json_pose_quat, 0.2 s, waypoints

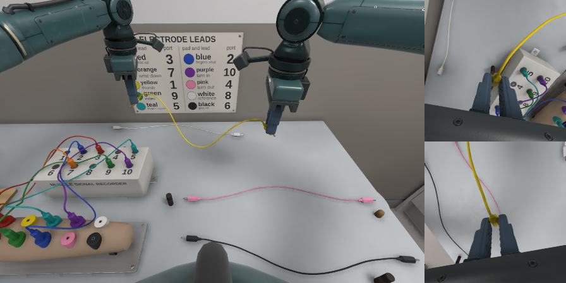R 458 -132 221, 0 1 -100, 99 -13 0, 13. L 595 221 216, -2 6 -100, -97 -25 1, 13. Base. Head 0 42. Camera 113 0 484, 74 0 -67, 0 -100 0
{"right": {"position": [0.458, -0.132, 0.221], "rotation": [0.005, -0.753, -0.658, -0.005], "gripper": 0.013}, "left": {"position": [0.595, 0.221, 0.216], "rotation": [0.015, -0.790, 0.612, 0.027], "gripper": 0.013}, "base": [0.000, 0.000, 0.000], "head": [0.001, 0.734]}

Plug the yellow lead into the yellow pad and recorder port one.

{"right": {"position": [0.447, -0.092, 0.230], "rotation": [0.048, -0.765, -0.640, -0.055], "gripper": 0.000}, "left": {"position": [0.604, 0.238, 0.224], "rotation": [-0.031, -0.808, 0.588, -0.036], "gripper": 0.000}}
